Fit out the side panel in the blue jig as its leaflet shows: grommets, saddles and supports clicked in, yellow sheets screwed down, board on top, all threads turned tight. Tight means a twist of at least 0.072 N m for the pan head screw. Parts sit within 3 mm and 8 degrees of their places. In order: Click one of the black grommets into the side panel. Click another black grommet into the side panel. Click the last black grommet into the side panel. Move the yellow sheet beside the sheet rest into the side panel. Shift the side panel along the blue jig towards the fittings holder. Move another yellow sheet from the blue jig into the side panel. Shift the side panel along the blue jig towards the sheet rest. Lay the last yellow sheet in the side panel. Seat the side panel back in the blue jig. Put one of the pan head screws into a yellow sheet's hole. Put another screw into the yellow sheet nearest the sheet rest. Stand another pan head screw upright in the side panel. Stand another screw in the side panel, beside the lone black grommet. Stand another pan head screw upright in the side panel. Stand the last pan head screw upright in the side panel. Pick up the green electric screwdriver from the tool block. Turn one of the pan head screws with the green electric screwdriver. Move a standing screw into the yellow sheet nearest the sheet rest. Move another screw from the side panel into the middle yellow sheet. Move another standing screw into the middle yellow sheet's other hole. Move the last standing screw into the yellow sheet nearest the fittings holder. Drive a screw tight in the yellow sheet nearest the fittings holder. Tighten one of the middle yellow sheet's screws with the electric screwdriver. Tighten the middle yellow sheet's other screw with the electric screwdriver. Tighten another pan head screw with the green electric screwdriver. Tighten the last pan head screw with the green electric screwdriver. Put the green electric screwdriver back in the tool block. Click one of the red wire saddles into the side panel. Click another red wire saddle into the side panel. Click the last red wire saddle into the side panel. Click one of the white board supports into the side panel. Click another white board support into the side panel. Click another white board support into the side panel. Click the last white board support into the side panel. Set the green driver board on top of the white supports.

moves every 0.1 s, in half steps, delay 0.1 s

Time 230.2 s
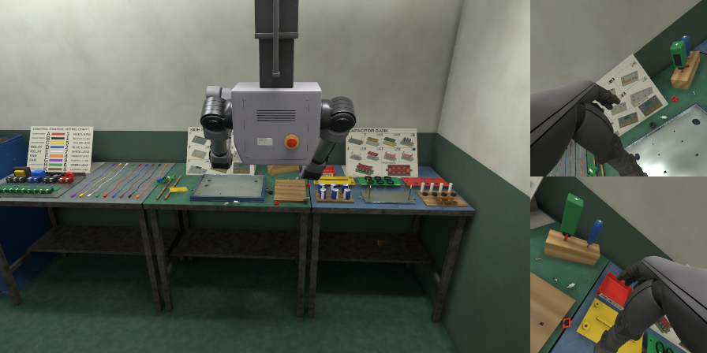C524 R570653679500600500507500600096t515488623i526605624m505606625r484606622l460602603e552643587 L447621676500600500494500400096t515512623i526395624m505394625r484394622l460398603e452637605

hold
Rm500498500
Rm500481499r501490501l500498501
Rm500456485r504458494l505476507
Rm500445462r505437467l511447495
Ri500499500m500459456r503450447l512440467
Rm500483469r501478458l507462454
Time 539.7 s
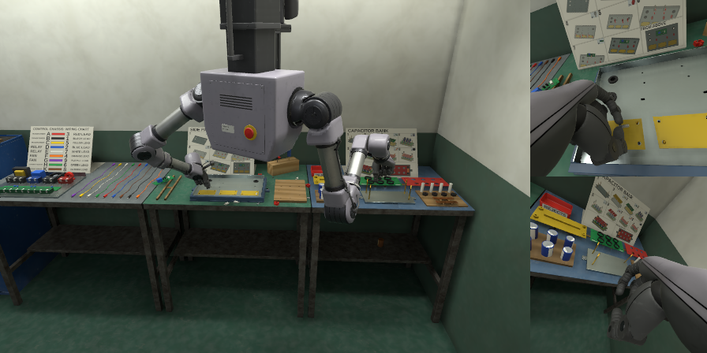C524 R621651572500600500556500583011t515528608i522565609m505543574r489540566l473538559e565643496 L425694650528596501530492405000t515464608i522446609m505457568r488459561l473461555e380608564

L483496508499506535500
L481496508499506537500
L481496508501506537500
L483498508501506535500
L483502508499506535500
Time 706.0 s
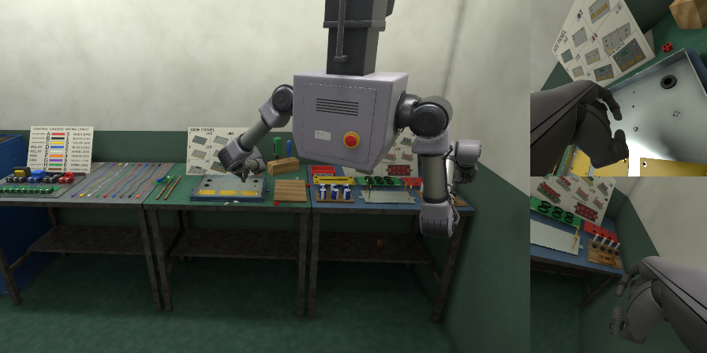C524 R692651550500600500556500583006t515532608i522562610m505543575r489540566l473537560e636643474 L469689662480598501540510409006t516469608i522439609m505457574r489460566l473462560e468620563

L596462473495530495500
L596462471495530495500
L594462473495530495500
L596462473496530493500
L598462474496530493500
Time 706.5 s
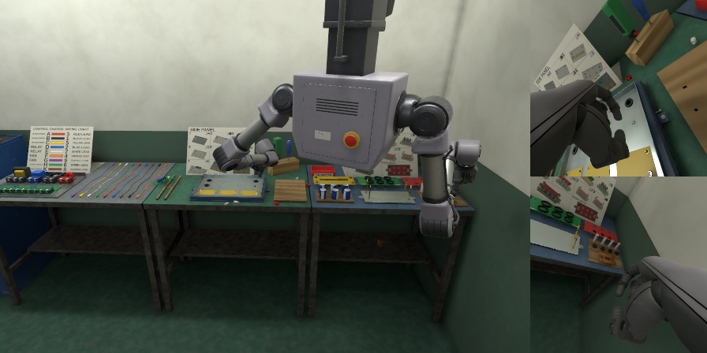C524 R692651550500600500556500583006t515532608i522562610m505543575r489540566l473537560e636643474 L495678654485599503514505401006t516469608i522439609m505457574r489460566l473462560e464618559

L596462473495530495500
L595462475495530495500
L595462475496530493500
L596462473496530493500
L594462473497530495500
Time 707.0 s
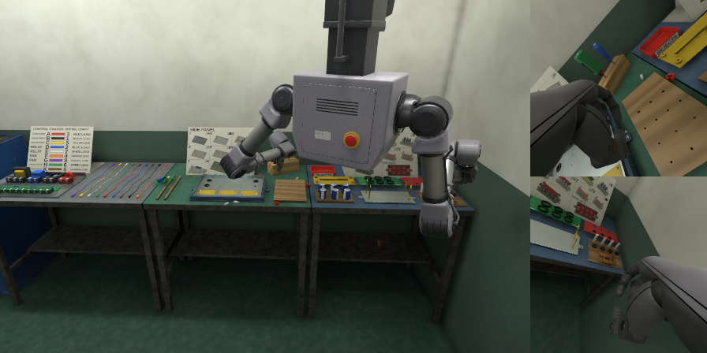C524 R692651550500600500556500583006t515532608i522562610m505543575r489540566l473537560e636643474 L522668647491600503486502401006t516469608i522439609m505457574r489460566l473462560e471625556

L596460473497530495500
L593462475495530495500
L593462477495530495500
L595462477496530493500
L598462474496530493500
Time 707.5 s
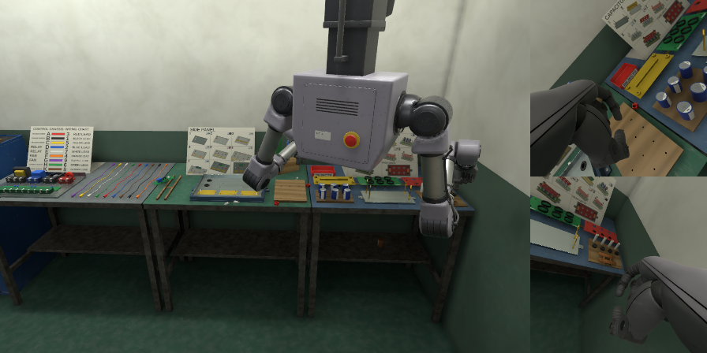C524 R692651550500600500556500583006t515532608i522562610m505543575r489540566l473537560e636643474 L548657640497600502458500409006t516469608i522439609m505457574r489460566l473462560e493638555

L587466477497526495500
L554478485499516498500
L516492496498506499500
hold
hold
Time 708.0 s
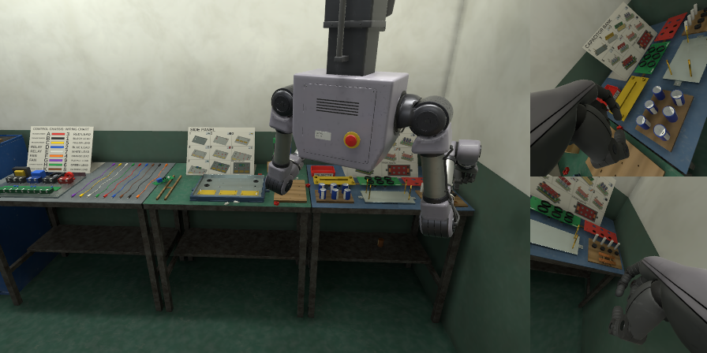C524 R692651550500600500556500583006t515532608i522562610m505543575r489540566l473537560e636643474 L564651636500600501444500417006t516469608i522439609m505457574r489460566l473462560e515643555

hold
B500505505
L500500500 B500513514
B501523523
B501532532
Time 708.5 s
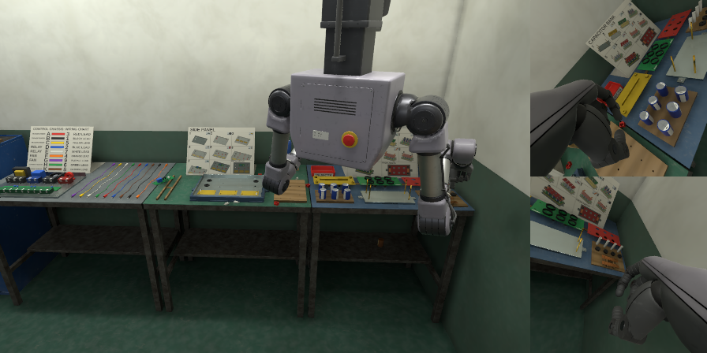C524 R688651555500600500554500584006t515532608i522562610m505543575r489540566l473537560e635643477 L557651637500600500446500416006t516469608i522439609m505457574r489460566l473462560e512643556

B500540541
B499548549
B499554555
B499560561
B499564565
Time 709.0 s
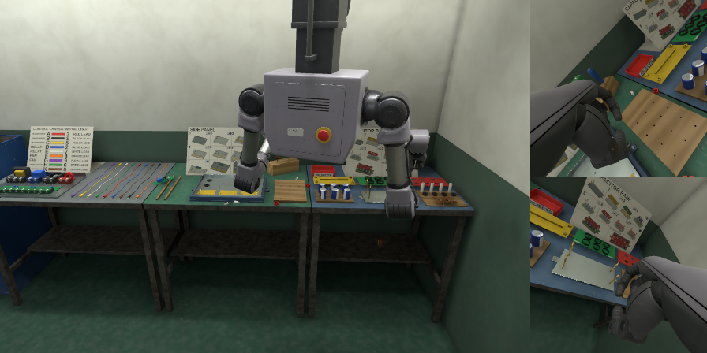C524 R654651590500600500538500592006t515532608i522562610m505543575r489540566l473537560e617643501 L510651647500600500462500407006t516469608i522439609m505457574r489460566l473462560e483643559

B498566568
B498568570
B498568569
B498567569
B498563565
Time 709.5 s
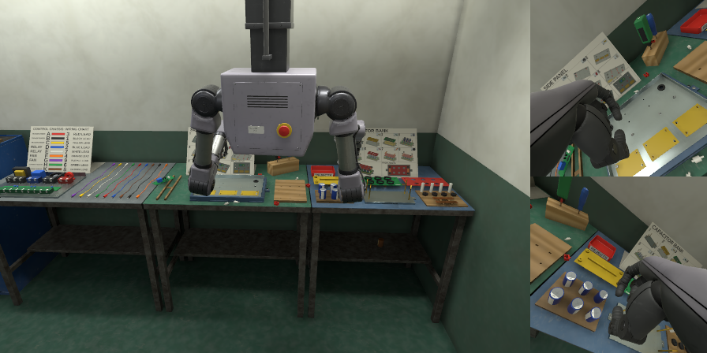C524 R594651628500600500513500599006t515532608i522562610m505543575r489540566l473537560e582643532 L440651646500600500488500401006t516469608i522439609m505457574r489460566l473462560e437643553

B498560562
B499556557
B500550551
B500541542
B500533534
